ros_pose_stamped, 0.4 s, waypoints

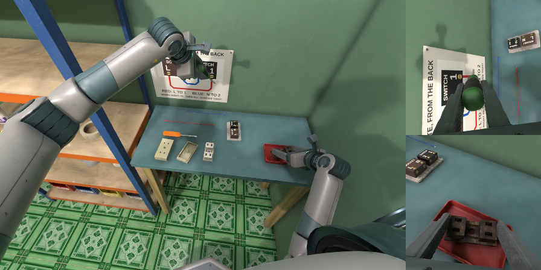R 491 -517 47, 75 -6 -66, -9 -100 0, 85. L 739 -211 344, 47 -51 -72, -75 20 -63, 29. Base. Head -17 49. Camera 129 -25 723, 62 -19 -76, -29 -96 0
right_pose: {position: {x: 0.4914, y: -0.5172, z: 0.0473}, orientation: {x: 0.910, y: -0.041, z: 0.412, w: 0.016}}
right_gripper: {position: 0.0849}
left_pose: {position: {x: 0.7393, y: -0.2109, z: 0.3443}, orientation: {x: -0.511, y: 0.773, z: -0.370, w: 0.061}}
left_gripper: {position: 0.0287}
base: {forward: 0.0000, left: 0.0000, turn_left: 0.000}
head: {pan: -0.298, tilt: 0.860}

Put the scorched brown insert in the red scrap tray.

right_pose: {position: {x: 0.4908, y: -0.5174, z: 0.0359}, orientation: {x: 0.910, y: -0.040, z: 0.413, w: 0.016}}
right_gripper: {position: 0.0751}
left_pose: {position: {x: 0.7394, y: -0.2107, z: 0.3445}, orientation: {x: -0.511, y: 0.773, z: -0.370, w: 0.061}}
left_gripper: {position: 0.0188}
